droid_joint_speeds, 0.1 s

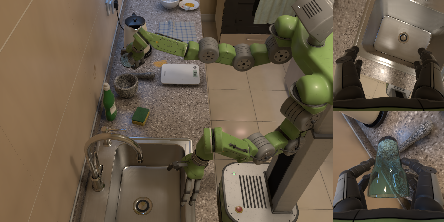R joints 0 70 20 18 122 105 3, 795 -308 1060, 33 -42 -84, -67 53 -53, 57, tips 19 -37 146, 18 36 146, -18 35 146, -18 -37 146. L joints 29 2 90 45 125 148 -158, 537 430 1073, 39 13 -91, 32 -95 0, 126, tips 18 74 147, 18 -74 147, -18 -74 147, -18 74 147. Torso joints 645. Camera 573 1018 2112, 2 -68 -74, -100 -3 0

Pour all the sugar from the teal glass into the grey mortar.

[-0.16, -0.13, 0.01, 0.00, -0.36, -0.27, -0.14, 0.66, 0.000, 0.000, 0.000, 0.000, 0.000, 0.000, 0.000, 0.000, 0.000, 0.000, 0.000, 0.000, -0.01, -0.01, 0.02, 0.00, -0.01, 0.01, 0.00, 0.00, 0.000, 0.000, 0.000, 0.000, 0.000, 0.000, 0.000, 0.000, 0.000, 0.000, 0.000, 0.000, -0.001]
